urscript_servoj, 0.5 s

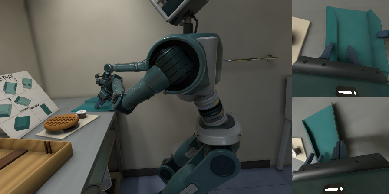R joints 75 36 -71 51 92 -73 4, 649 -273 842, 23 35 -91, 15 -93 -32, 1. L joints 53 -20 -55 58 -1 -80 56, 583 -143 829, 67 -1 -75, -3 -100 -1, 46. Torso joints 319. Base. Camera -39 760 1147, 31 -91 -26, -95 -31 -6
servoj([1.3164, 0.6248, -1.2433, 0.8866, 1.6098, -1.2668, 0.0690]) # right
rq_move(253) # right
servoj([0.9238, -0.3469, -0.9651, 1.0131, -0.0221, -1.3981, 0.9776]) # left
rq_move(149) # left
set_torso([0.319])
set_base([0.000, 0.000, 0.0000])

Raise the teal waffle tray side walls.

servoj([1.3132, 0.6245, -1.2406, 0.8910, 1.6162, -1.2655, 0.0666]) # right
rq_move(254) # right
servoj([0.8683, -0.2188, -0.9279, 1.2738, 0.0153, -1.5250, 0.9222]) # left
rq_move(151) # left
set_base([0.000, 0.000, -0.0001])
